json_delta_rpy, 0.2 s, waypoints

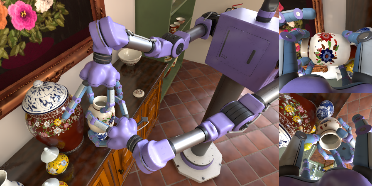R 842 -95 1228, 30 7 -95, -23 97 0, 46, tips 0 -34 177, 116 0 177, 0 32 177, -126 0 173. L 841 -90 1163, 24 -97 -7, -65 -11 -75, 126, tips 0 84 179, 81 2 179, 0 -62 179, -81 0 179. Camera 941 350 1701, -40 -60 -69, -84 55 0

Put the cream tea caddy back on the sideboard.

{"right": {"position": {"x": -0.8, "y": -0.1, "z": 1.4}, "rotation": {"roll": 0.1, "pitch": 0.1, "yaw": 0.0}, "grip": 0.16, "thumb": {"thumb_x": 0.0, "thumb_y": 26.0, "thumb_z": -14.0}, "index": {"index_x": -0.4, "index_y": 0.0, "index_z": 0.2}, "middle": {"middle_x": -0.3, "middle_y": -36.8, "middle_z": -22.0}, "ring": {"ring_x": -3.2, "ring_y": 0.0, "ring_z": -2.2}}, "left": {"position": {"x": -0.4, "y": 0.1, "z": 0.4}, "rotation": {"roll": -0.1, "pitch": 0.1, "yaw": 0.0}, "grip": 0.38, "thumb": {"thumb_x": 0.0, "thumb_y": -29.3, "thumb_z": -2.5}, "index": {"index_x": -36.7, "index_y": -2.0, "index_z": -4.5}, "middle": {"middle_x": 0.0, "middle_y": 31.9, "middle_z": -9.5}, "ring": {"ring_x": 36.7, "ring_y": 1.0, "ring_z": -4.5}}}
